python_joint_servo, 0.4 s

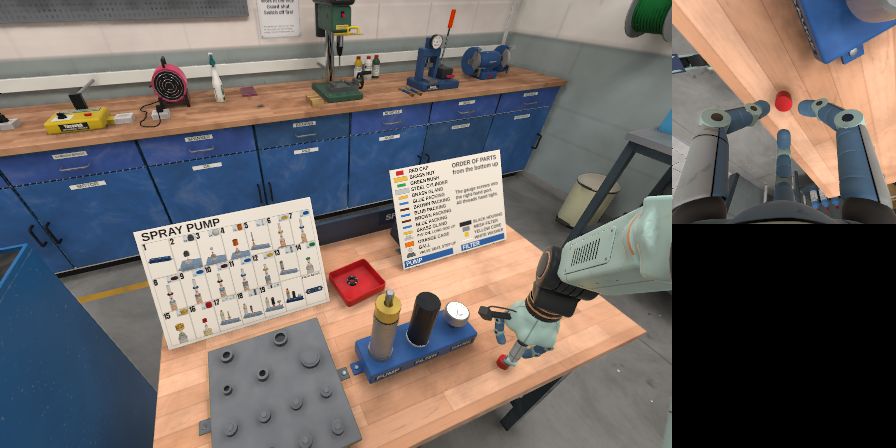R joints 20 22 110 6 37 14, 410 -159 50, 1 0 -100, 78 -62 1, 38, tips 0 -27 147, 24 14 147, -23 13 147. Torso joints 200. Base. Camera 63 212 669, 78 2 -62, 3 -100 0
arm.servo_j([0.354, 0.386, 1.924, 0.105, 0.654, 0.240])
arm.gripper.move(0.038)
arm.move_thumb(0.000, -0.027, 0.147)
arm.move_index(0.024, 0.014, 0.147)
arm.move_middle(-0.023, 0.013, 0.147)
torso.move(0.200)
base.move(0.000, 0.000, 0.000)

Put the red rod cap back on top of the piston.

arm.servo_j([0.353, 0.391, 1.925, 0.106, 0.646, 0.239])
arm.move_index(0.024, 0.013, 0.146)
arm.move_middle(-0.024, 0.013, 0.146)
